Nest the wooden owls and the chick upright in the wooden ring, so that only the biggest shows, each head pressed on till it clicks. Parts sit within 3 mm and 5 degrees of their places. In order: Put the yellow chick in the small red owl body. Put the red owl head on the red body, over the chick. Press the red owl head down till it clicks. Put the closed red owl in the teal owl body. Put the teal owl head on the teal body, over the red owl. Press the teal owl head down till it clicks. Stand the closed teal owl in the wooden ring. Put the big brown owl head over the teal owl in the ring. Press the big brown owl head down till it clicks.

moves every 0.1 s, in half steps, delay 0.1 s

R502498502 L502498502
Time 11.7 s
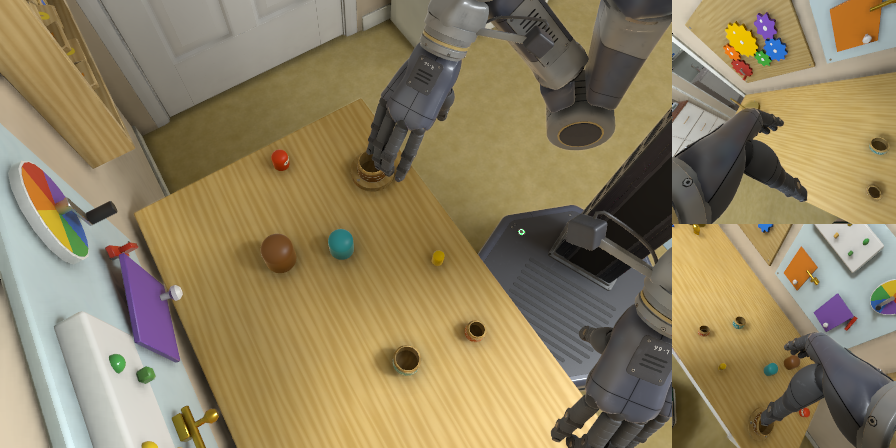C565 R521651355500600500442500419096t515488623i521606624m504606625r487607622l472604602e581658372 L559646273492600502537501593096t515512623i521394624m504394625r487393622l472396602e628646322

Rm500498500
Ri498500500m500481499r500489501l500498501
Ri496500500m500456485r500458494l502476507 L504500499
Ri495500500m502445462r502437467l506446496
Rm502458456r503449447l507439468
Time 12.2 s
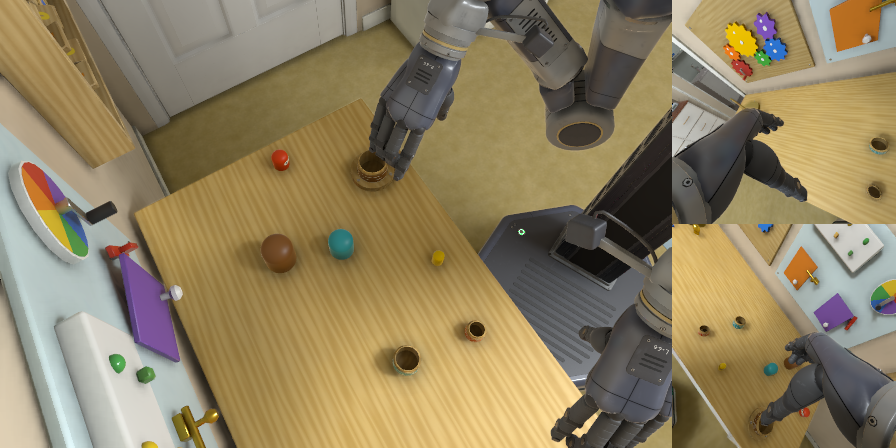C565 R521651355500600500442500419086t515488623i518605624m504573618r487578620l473590608e581658372 L559646273492600502537501593096t515512623i521394624m504394625r487393622l472396602e628646322

Ri498500500m502482468r502476456l504462454
Rr501496479l502488463
Rm500499494l500500483
Rt500501500i500499500m500500496r500501495l501500494
R504504499498502500500t500509501i500491501
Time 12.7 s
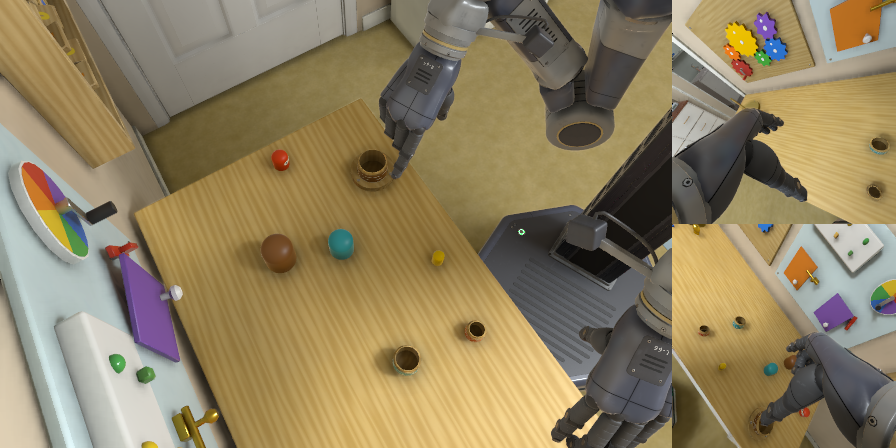C565 R521651355500600500442500419072t515488623i516605624m506544577r490539570l478539561e581658372 L559646273492600502537501593096t515512623i521394624m504394625r487393622l472396602e628646322

R506510499498504498500t500513501i500488501
R507522496495508495500t500515501i500485501r500500499
R507538494490512492500t500513500i500486500
R508554492485516489500t500513500i500487500
R510566492480520486500t500514500i500488500
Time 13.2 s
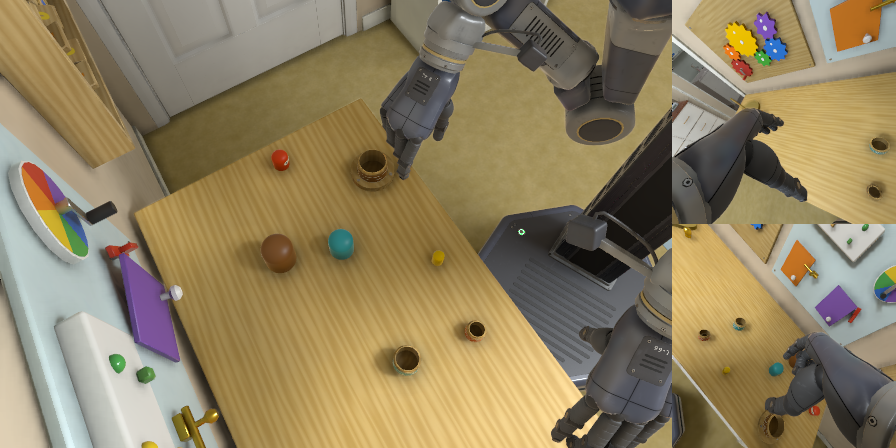C565 R522658354505600494436499424043t515506624i516585625m506544575r490540566l479539559e589657374 L560646273492600502537501593096t515512623i521394624m504394625r487393622l472396602e628646322

R512572489480522486500t500513500i500488500
R512572489480524486500t500510500i500495500
R512574489480524486500t500502500i500495500
R512574489480522486500t500502500i499498500
R514574489480522484500i500496500
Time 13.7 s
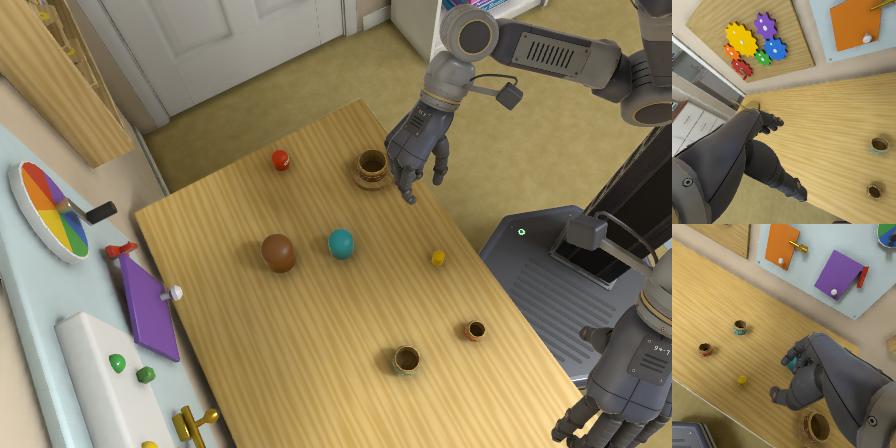C565 R525678350516595474420497440023t515520624i516573625m506544575r490540566l479539559e608653378 L560646273492600502537501593096t515512623i521394624m504394625r487393622l472396602e628646322

R514574491480524484500t501509498i501490498m500500497r500500498l500501498
R510566492481522488500t500502500i500497500m500500499r500500499l500501500
R510556492484518491500t499499500i499502500m500500501r500500501l500500501
R509542494490512492500m500500502r500500501
R505526497495508495500
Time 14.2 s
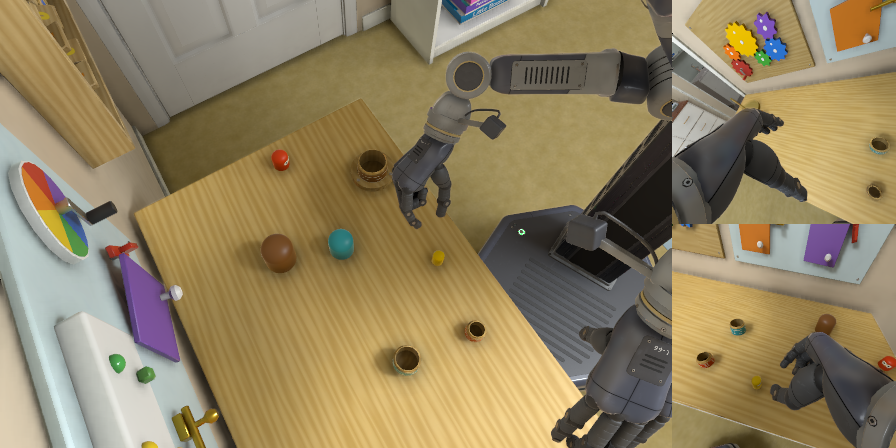C565 R528696347521586454410499456019t515523624i515570625m506544574r490540566l479539559e616650379 L560646273492600502537501593096t515512623i521394624m504394625r487393622l472396602e628646322

R504512499496504499500
R504504501498502498500
hold
hold
hold
R502498500
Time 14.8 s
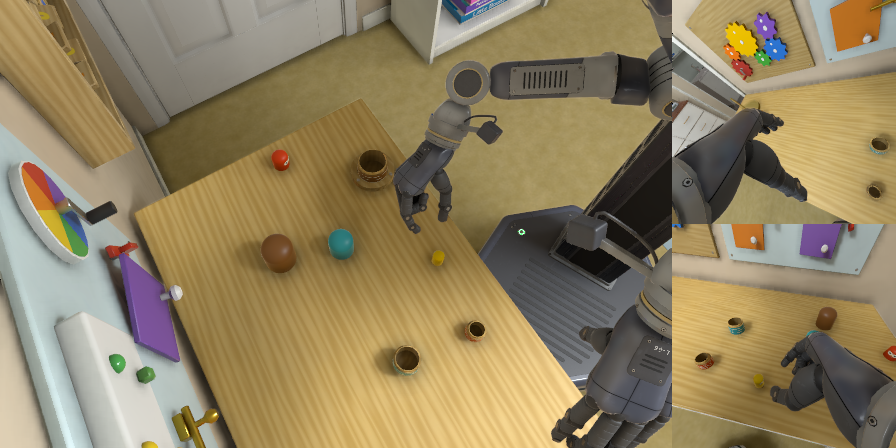C565 R528699346522585451409500459021t515522624i515571625m506544575r490540566l479539560e616650378 L560646273492600502537501593096t515512623i521394624m504394625r487393622l472396602e628646322

R502496500
hold
hold
hold
Re500500490
Re500502480
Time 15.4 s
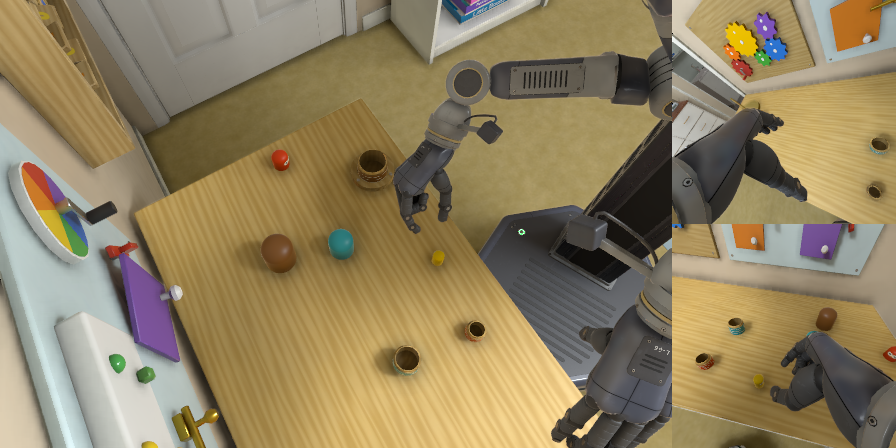C565 R528698346522585451409500459021t515522624i515571625m506544575r490540566l479539560e616650378 L560646273492600502537501593096t515512623i521394624m504394625r487393622l472396602e628646322

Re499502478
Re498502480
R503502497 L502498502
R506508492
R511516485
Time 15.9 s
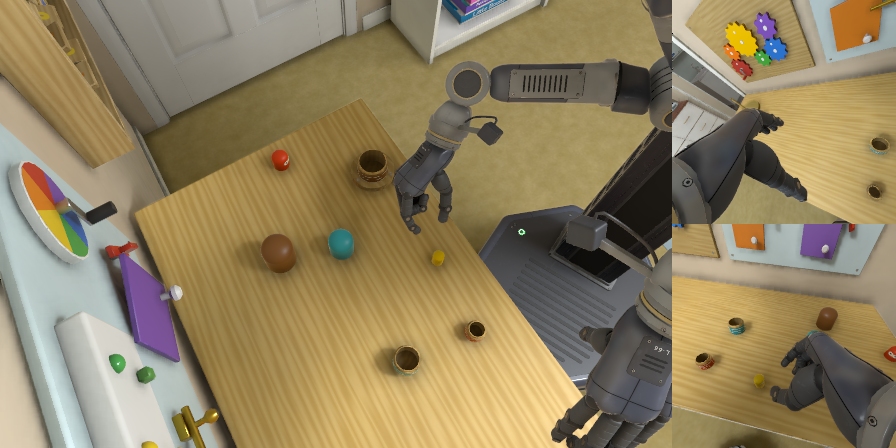C565 R528699346522585451409500459021t515522624i515571625m506544575r490540566l479539560e616650374 L559646273492600502536501593096t515512623i521394624m504394625r487393622l472396602e628646322

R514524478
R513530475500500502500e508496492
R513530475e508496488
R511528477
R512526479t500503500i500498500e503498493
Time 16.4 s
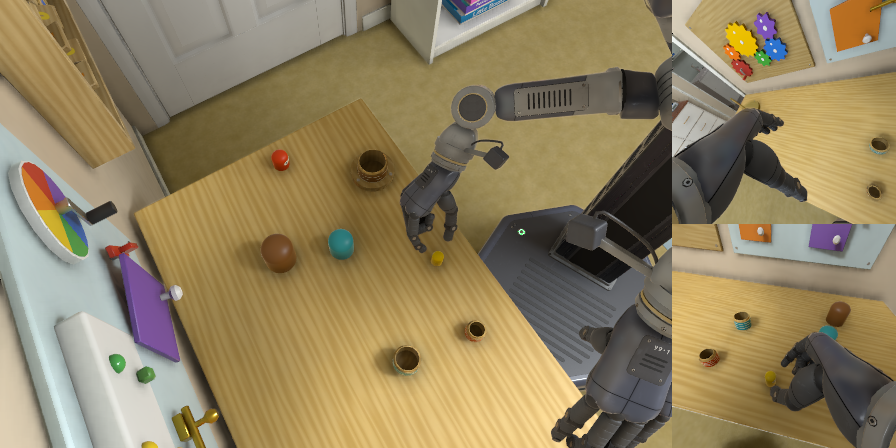C565 R531706339521585452409500459021t515522624i515571625m506544575r490540566l479539560e618649373 L559646273492600502537501593096t515512623i521394624m504394625r487393622l472396602e628646322

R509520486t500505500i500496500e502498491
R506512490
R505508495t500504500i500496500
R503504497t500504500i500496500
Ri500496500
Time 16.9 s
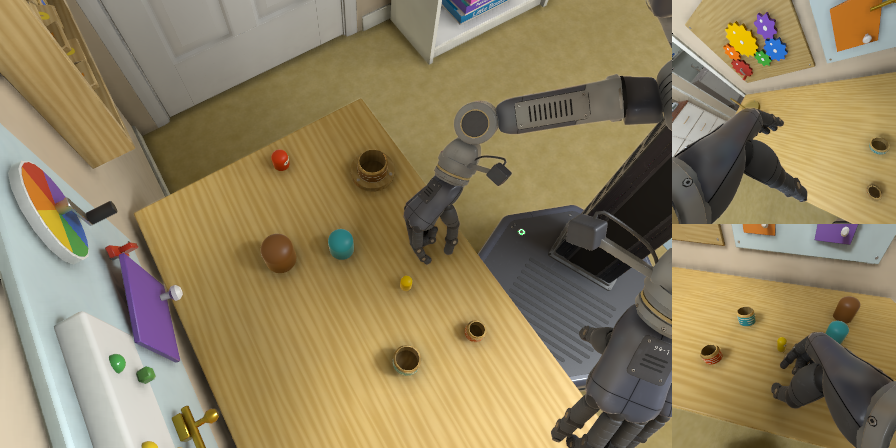C565 R533711336521585452409499459013t515527624i515567625m506544574r490540566l479539560e619648372 L560646273492600502536501593096t515512623i521394624m504394625r487393622l472396602e628645322

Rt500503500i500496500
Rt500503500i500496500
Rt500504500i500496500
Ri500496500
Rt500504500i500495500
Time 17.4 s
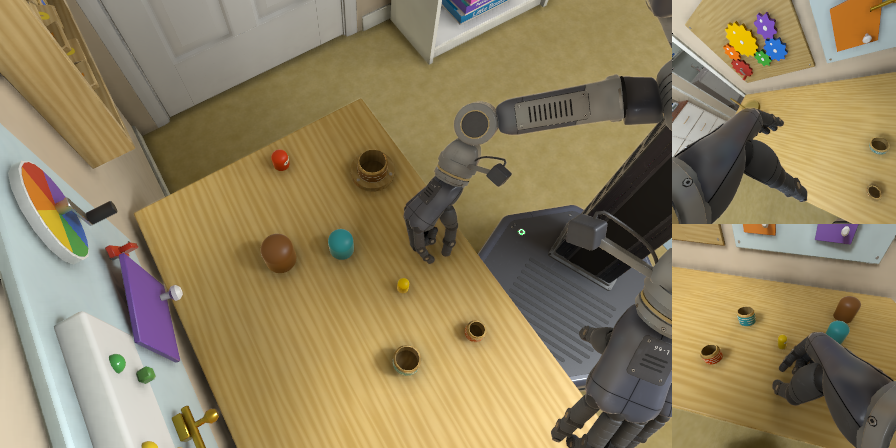C565 R533711336521585452409499459005t515532624i516561625m506544574r490540566l479539560e619648372 L560646273492600502537501593096t515512623i521394624m504394625r487393622l472396602e628646322

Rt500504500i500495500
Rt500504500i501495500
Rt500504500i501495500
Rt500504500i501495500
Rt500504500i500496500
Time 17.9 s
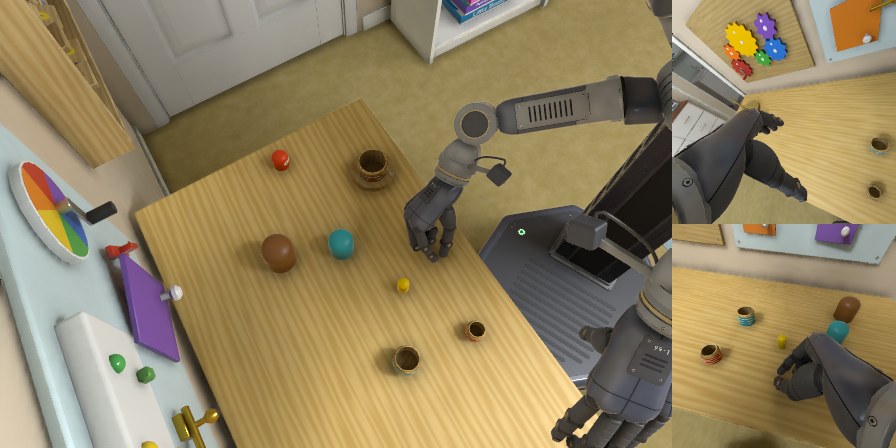C565 R533711336521585452409499459000t515538624i517554626m506544574r490540566l479539560e619648372 L560646273492600502537501593096t515512623i521394624m504394625r487393622l472396602e628645322

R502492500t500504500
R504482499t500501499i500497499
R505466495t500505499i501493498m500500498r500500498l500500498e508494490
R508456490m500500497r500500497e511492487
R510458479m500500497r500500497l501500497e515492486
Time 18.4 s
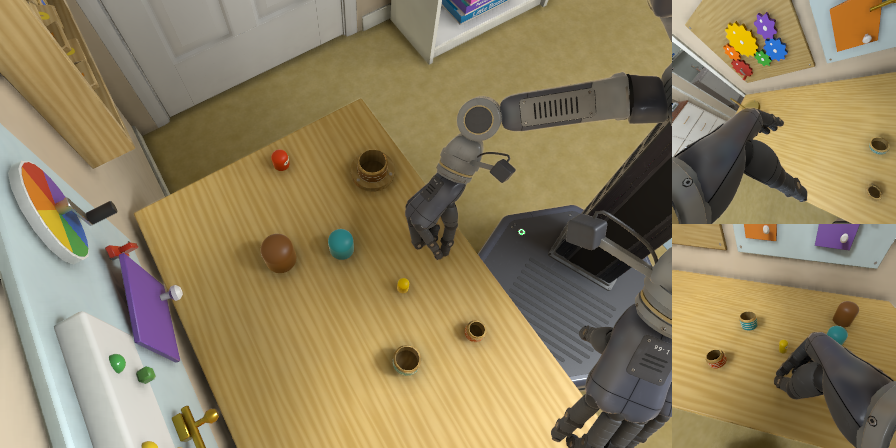C565 R533706335521585452409499459000t515539625i517550625m506544573r490540565l479539559e620648371 L559646273492600502536501593096t515512623i521394624m504394625r487393622l472396602e628645322

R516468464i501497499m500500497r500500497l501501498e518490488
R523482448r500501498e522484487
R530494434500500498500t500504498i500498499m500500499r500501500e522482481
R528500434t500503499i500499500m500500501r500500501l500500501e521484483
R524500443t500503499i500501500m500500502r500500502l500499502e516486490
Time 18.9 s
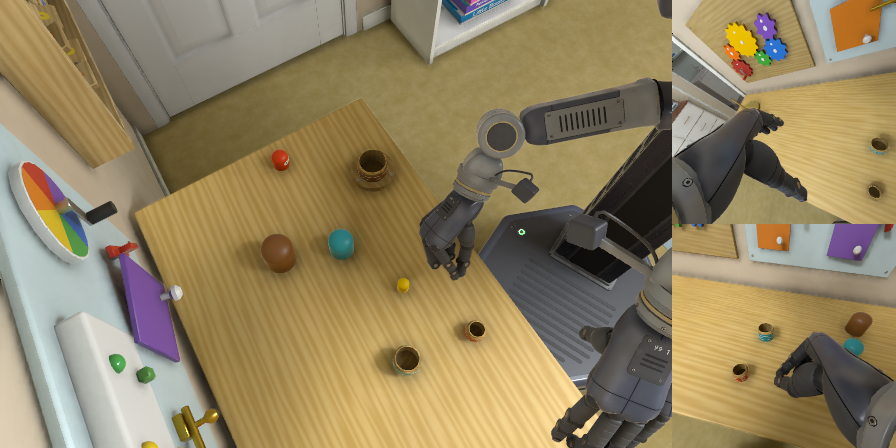C565 R539700322522585452409500459000t515539625i517550625m506544570r490541562l479540556e625644367 L560646273492600502536501593096t515512623i521394624m504394625r487393622l472396602e628646322

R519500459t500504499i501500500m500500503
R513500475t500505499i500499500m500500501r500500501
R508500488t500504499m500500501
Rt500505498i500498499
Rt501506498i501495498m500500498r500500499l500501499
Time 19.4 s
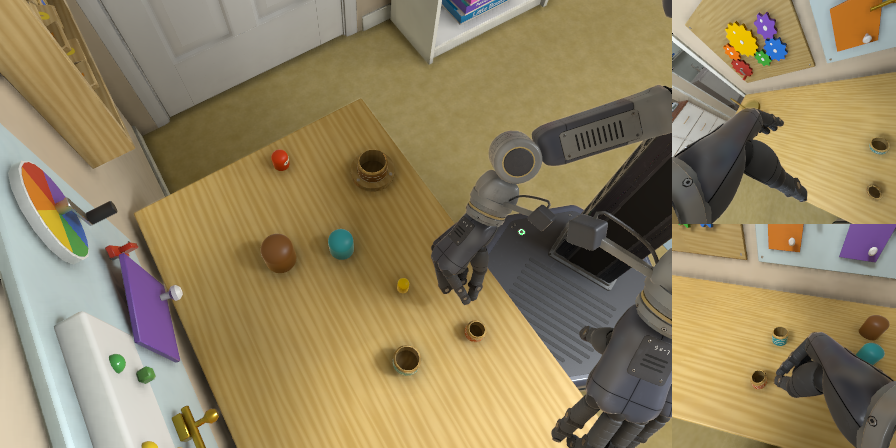C565 R542701314522585452409500459000t515540625i517552626m506544573r490541564l479539558e628642366 L560646273492600502537501593096t515512623i521394624m504394625r487393622l472396602e628645322

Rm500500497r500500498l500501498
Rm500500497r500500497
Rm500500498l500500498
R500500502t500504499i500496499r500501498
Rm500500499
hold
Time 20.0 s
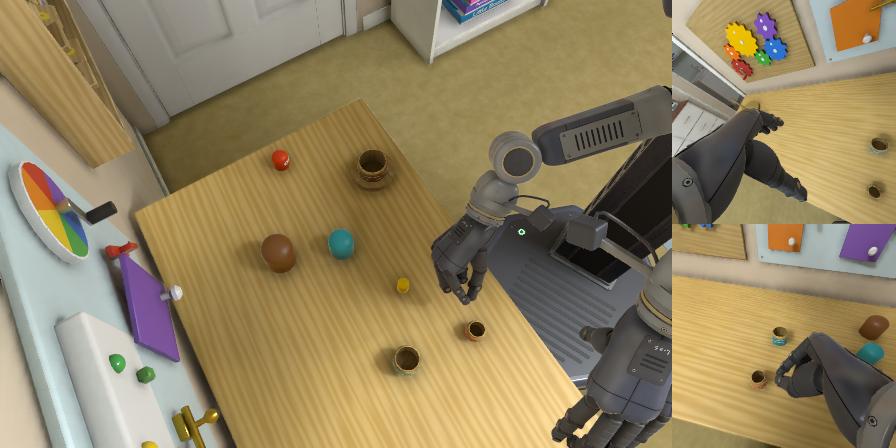C565 R542701314522585452409500459000t515541624i517552626m506544569r490541561l478540555e628642366 L560646273492600502537501593096t515512623i521394624m504394625r487393622l472396602e628645322

hold
R494496508t501504498
R481494517t500499499i500501500m500500501r500499501l501500501
R460490530t500488500i499515502m500500503r500500502l501500502
R442488542t500481500i499520500m500500505r499501503l500500502
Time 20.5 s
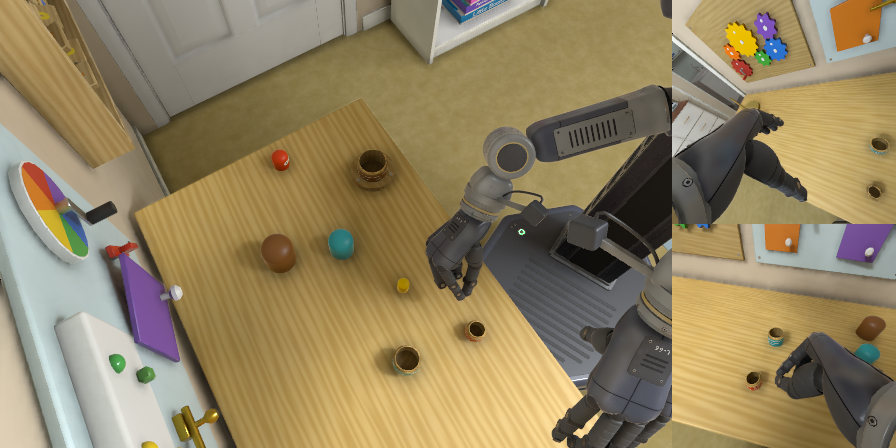C565 R539700316522585452409500459000t514540624i517553626m506544569r490541561l479540556e626643366 L560646273492600502537501593096t515512623i521394624m504394625r487393622l472396602e628645322

R426488552t500482500i498521500r499500503l500500502
R419490557t500489500i499510499r500500502l500500502
R422494556t500496500m500500501
R435498547r500499501l500500501
R454500533
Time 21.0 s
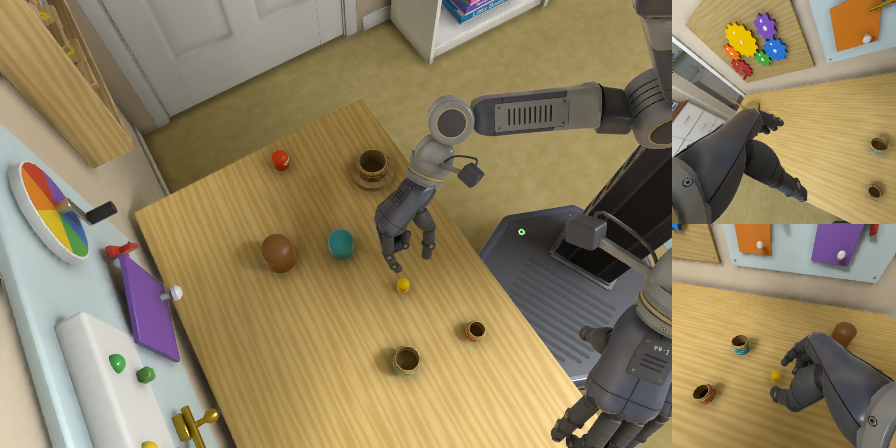C565 R518698330522585452409500459023t514521624i515573626m506544574r490541565l479540559e609653369 L559646273492600502537501593096t515512623i521394624m504394625r487393622l472396602e628645322

R474500520t501501500r500499501
R490500510
Rr500500501
hold
hold
hold
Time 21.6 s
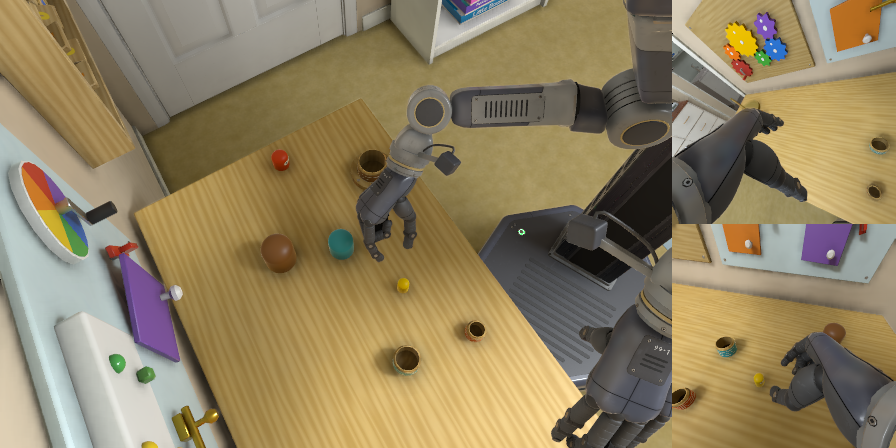C565 R513698334522585452409500459022t515521624i515573626m506544574r490540566l478540559e601655370 L559646273492600502536501593096t515512623i521394624m504394625r487393622l472396602e628645322

hold
R503498497
hold
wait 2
R505504497
R506510492
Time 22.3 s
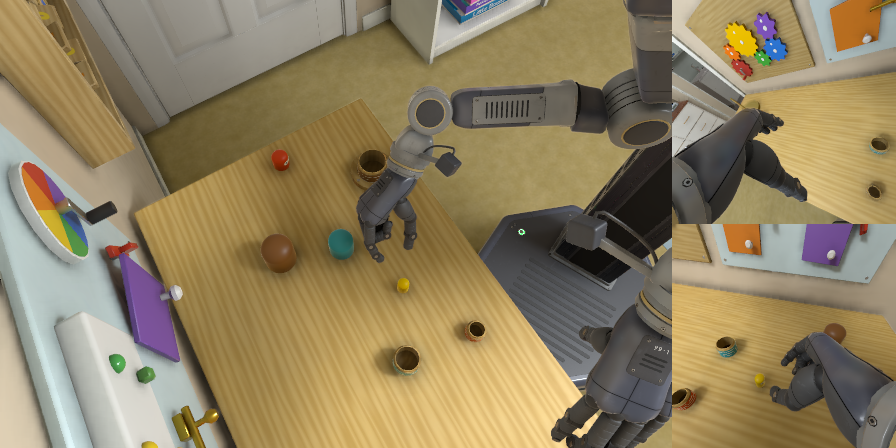C565 R513698333522585452409500459022t515521624i515573626m506544574r490540566l478540559e601655370 L559646273492600502537501593096t515512623i521394624m504394625r487393622l472396602e628645322

R508520482500500502500
R511526475e509498494
R513530475
R511528477
R511528477
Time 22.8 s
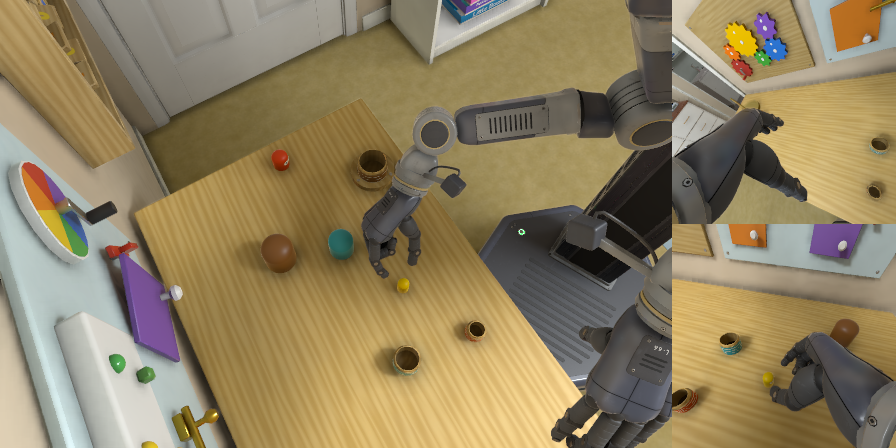C565 R515705328522585452409500459022t515521624i515573626m506544574r490540566l478540559e603655370 L559646273492600502537501593096t515512623i521394624m504394625r487393622l472396602e628646322

R510524481t500503500i500494499
R509518486t500504500
R506512490i500494500
R503506495t500503500
R503502497t500503500i500496500
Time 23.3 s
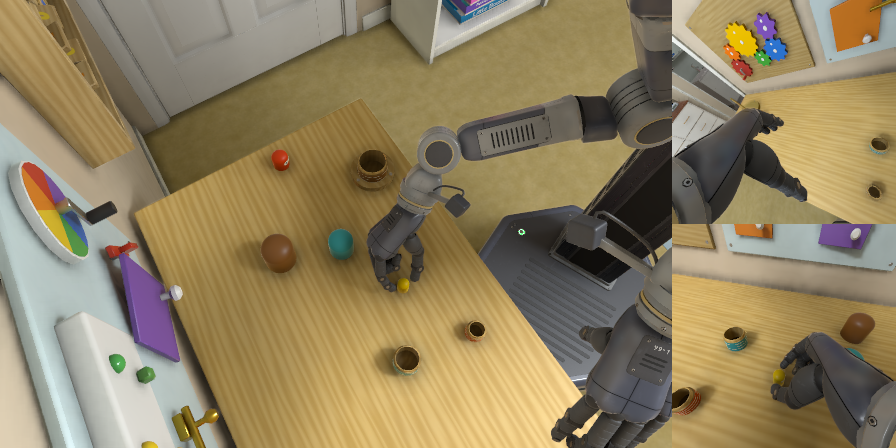C565 R517711323522585452409500459016t515525624i515568626m506544574r490540566l478540559e604654370 L559646273492600502537501593096t515512623i521394624m504394625r487393622l472396602e628645322

Rt500503500i500495500
Rt499504500i500495500
Ri500495500
Rt500504500i501495500
Rt501500500i500498499
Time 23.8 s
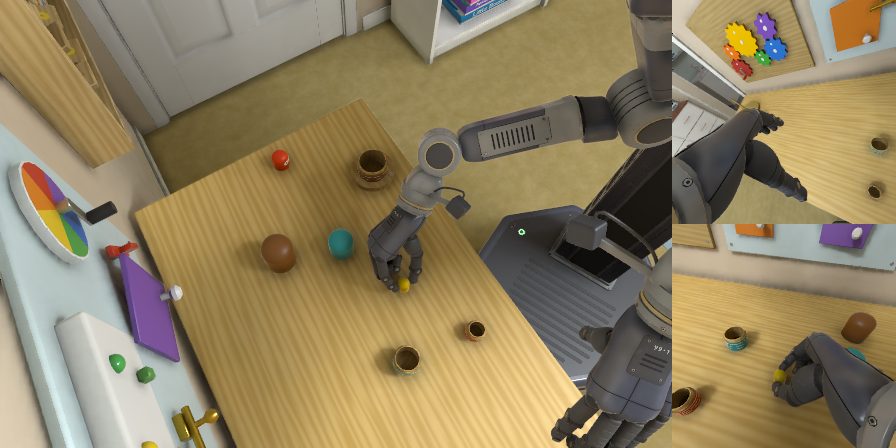C565 R517711323522585452409500459009t515529624i515562626m506544574r490540566l478540559e604654370 L559646273492600502537501593096t515512623i521394624m504394625r487393622l472396602e628646322

Rt501505499i501494498m500500499r500500499
Rt501509497i501490496m500500497r500500497l501500498
R502490502i501492498
R502478502t500507498m500500497r500500497l501501497
R508464498t500506499i501493498m500500497r500500497
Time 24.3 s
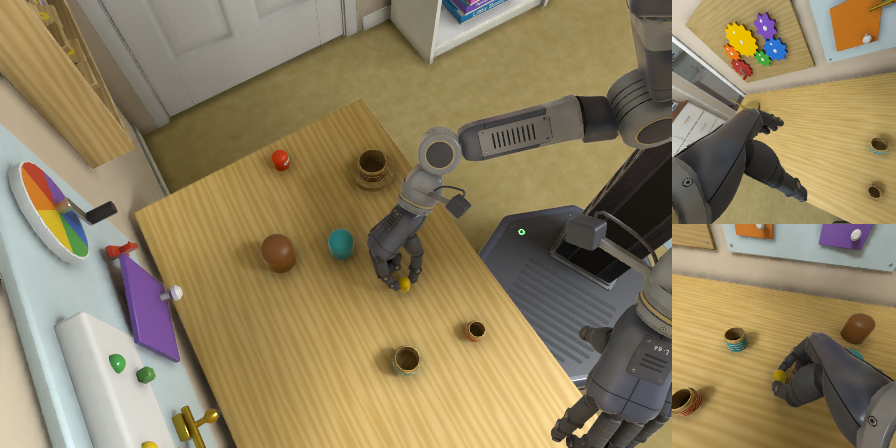C565 R517710323521585452409500459007t515530624i516560626m506544572r490540564l479540557e604654370 L559646273492600502537501593096t515512623i521394624m504394625r487393622l472396602e628646322

R517454494t500505499i501493498m500500497l500500498
R532458489t500505499i501494498m500500497r500500497l500500498
R546470484i501495499m500500497r500501498l500500498
R562486476t501505499
R575496471m500500499e568466485
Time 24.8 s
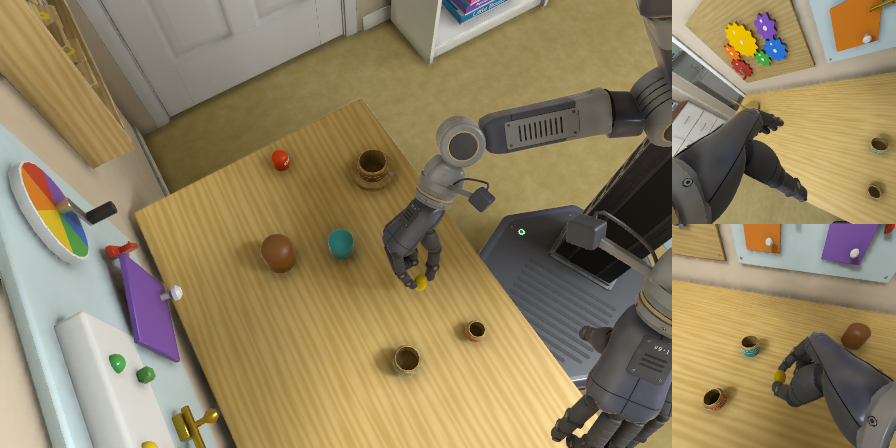C565 R525700320521585452409500459008t515529624i516560626m506544567r490541560l479540554e611652369 L559646273492600502536501593096t515512623i521394624m504394625r487393622l472396602e628646322

R576502473
R565502477t500504499i500495498m500500501l500500501e555464481
R547500483e537472483
R528500490i500496499
R513500495r500500501
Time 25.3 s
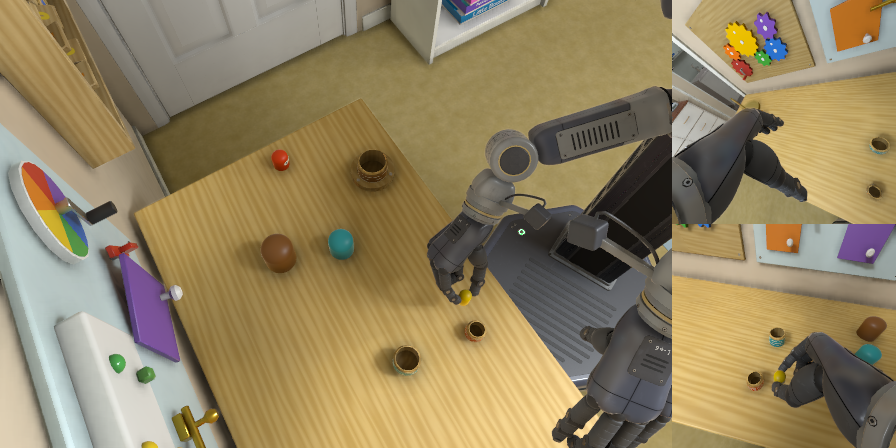C565 R541701314521585452409500459008t515528624i516560625m506544567r490541560l478540554e627643365 L560646273492600502537501593096t515512623i521394624m504394625r487393622l472396602e628646322

R504500499500500498500
hold
hold
R503498495
R506498488
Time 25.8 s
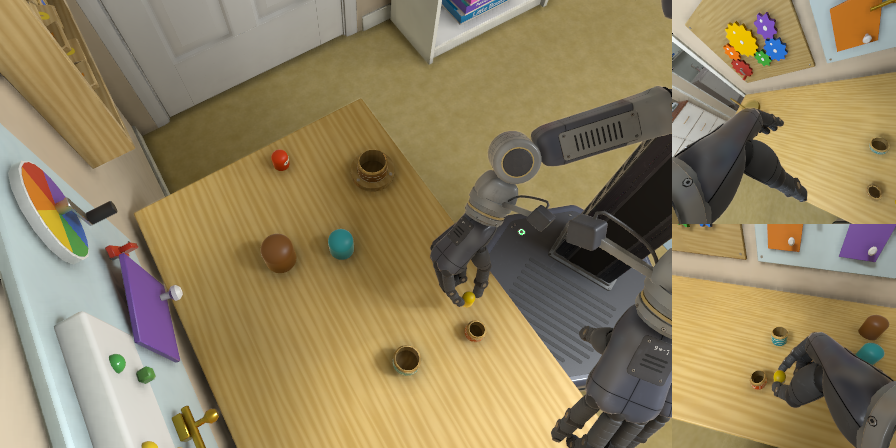C565 R542701314522585452409500459008t515529624i515560626m506544568r490541561l478540555e628642365 L560646273492600502537501593096t515512623i521394624m504394625r487393622l472396602e628646322

R511500477
R513500468
R515502466
R513504468498500502500
R511512477
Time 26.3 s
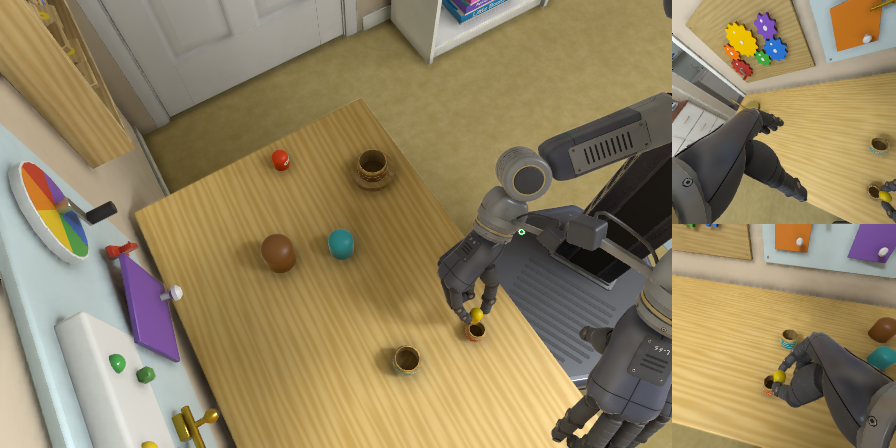C565 R545701306522585452409500459008t515529624i515560626m506544568r490541561l478540555e629641365 L560646273492600502537501593096t515512623i521394624m504394625r487393622l472396602e628646322

R508522488
R505526495
R502524500
R500520502500502500500e495504495
R500514502i501497499
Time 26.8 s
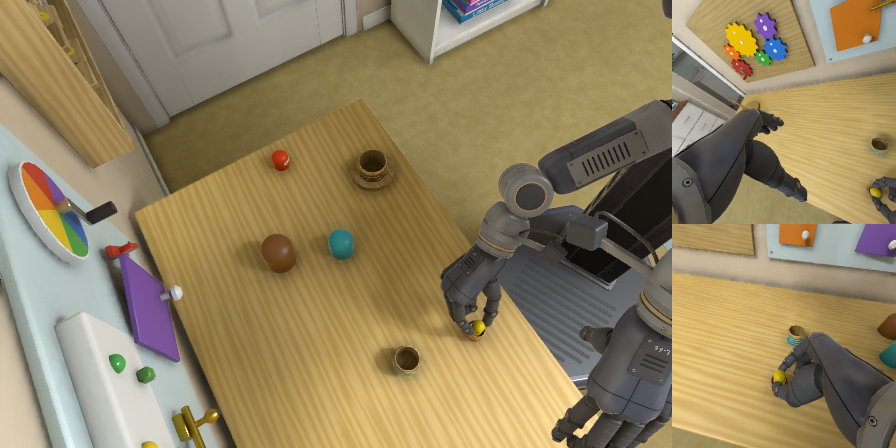C565 R546707304521585451409499459008t515529624i515560626m506544568r490541561l478540555e628642366 L560646273492600502537501593096t515512623i521394624m504394625r487393622l472396602e628646322

R502506500500500500500t500501500i500499500
Rt500499500i500501500
R502500502t500498500i499502500
Rt500496500i499503500
Rt500495500i499505500
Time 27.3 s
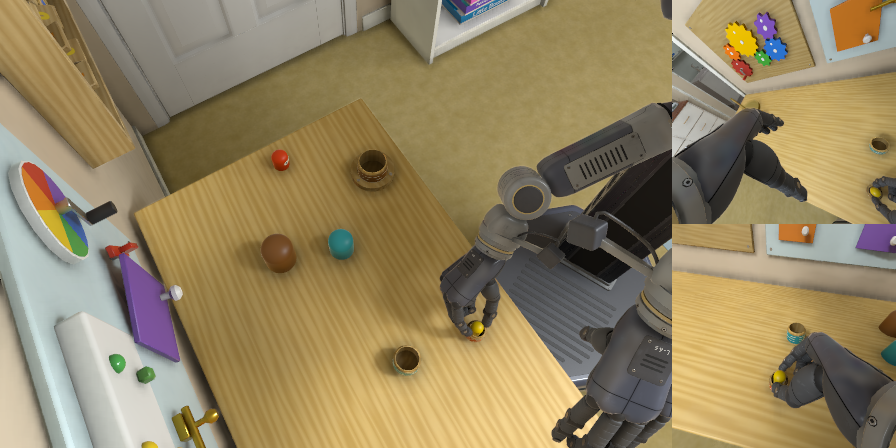C565 R546709303521585451409500459011t515527624i515562626m506544568r490541561l478540555e627642365 L560646273492600502537501593096t515512623i521394624m504394625r487393622l472396602e627646322

Ri499508499m500500502r500500502l500500502
Rt500499500i500506499m500499504l501499503
Rt500501500m500499505r500500503
R502498500l501499503
R502488500500502500500m500500502r500500502l500500502
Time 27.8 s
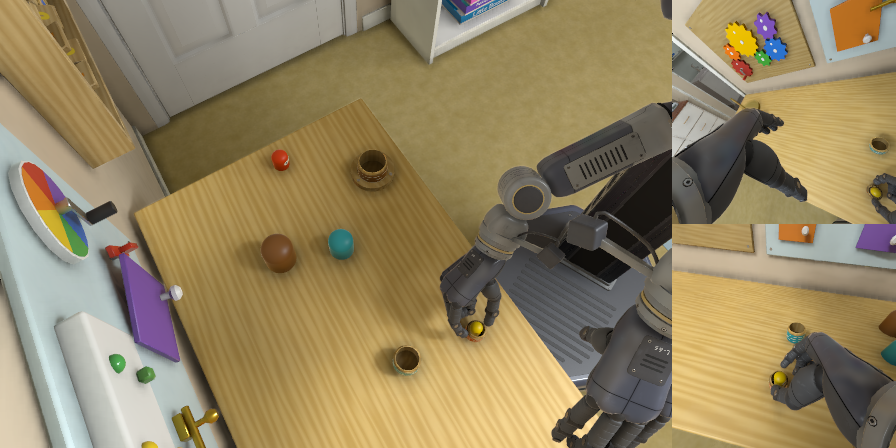C565 R546709303521585451409500459017t515524624i515569625m507543572r490541563l479539558e627642365 L560646273492600502537501593096t515512623i521394624m504394625r487393622l472396602e627646322

R500474502500504500500t500495500i500505500m500500502r500500502
R499458504500506500500t500491500i500508500l500500501
R498446509500508500500r500499501
R491456514500508500500
R484476522500506500500
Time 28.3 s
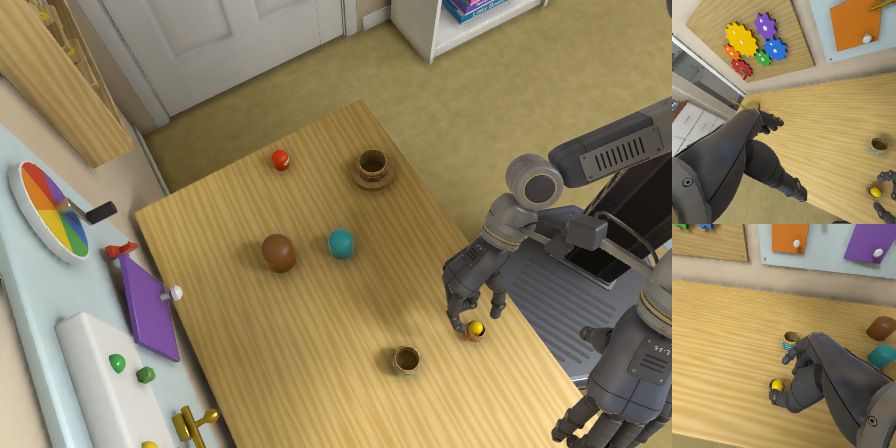C565 R545699305519585450407500464029t515516624i515577625m507543574r490540566l479539560e631639362 L560646273492600502537501593096t515512623i521394624m504394625r487393622l472396602e627646322

R473488535498508500500i500501500e490504494
R462492548498510500500e485512495
R449494563500512500500e473520498
R441494575500514500500e465526500
R434494580500516500500e459530501
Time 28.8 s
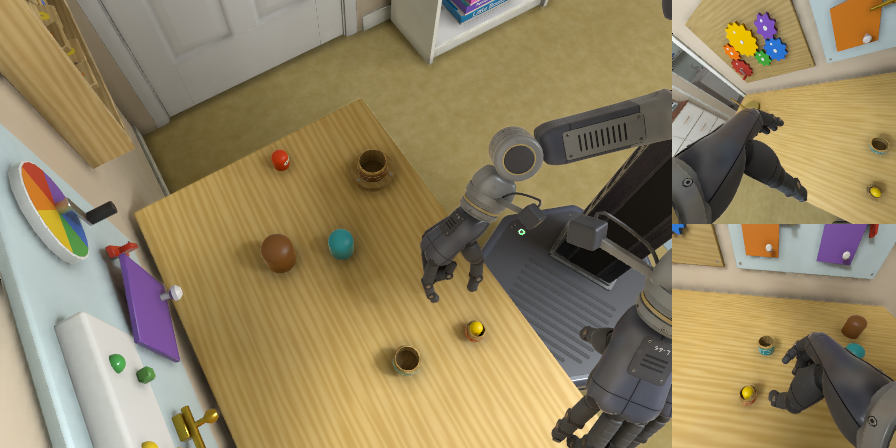C565 R534696317514585449404500473030t515515624i515578625m507543574r490540566l479539560e628641361 L560646273492600502537501593096t515512623i521394624m504394625r487393622l472396602e628646322

R433494583500516500500e453532500
R434496582500516500500e449530503
R434498582500516500500e446530506
R434498580500516500500e443530509
R434498580500516500500e440528514
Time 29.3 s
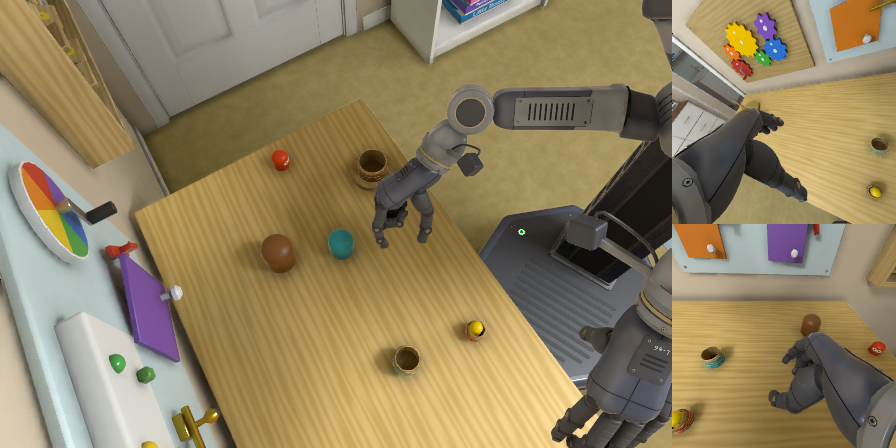C565 R514696339506584447401500488030t515515624i515578625m507543574r490540566l479539560e615649362 L560646273492600502537501593096t515512623i521394624m504394625r487393622l472396602e627646322

R434498582500516500500
R434498582500516500500
R434500580500516500500
R436502580500514500500
R436502580500514502500
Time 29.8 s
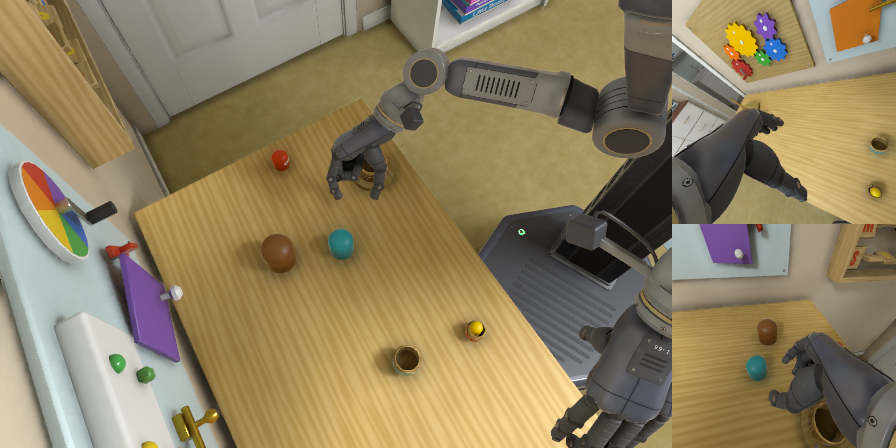C565 R495696361499584446400500503030t515515624i515578625m507543574r490540566l479539560e598656367 L559646273492600502537501593096t515512623i521394624m504394625r487393622l472396602e627646322

R434504580500514502500
R434504580500516500500
R436504580500516500500
R436506580500516502500
R438508580500514502500
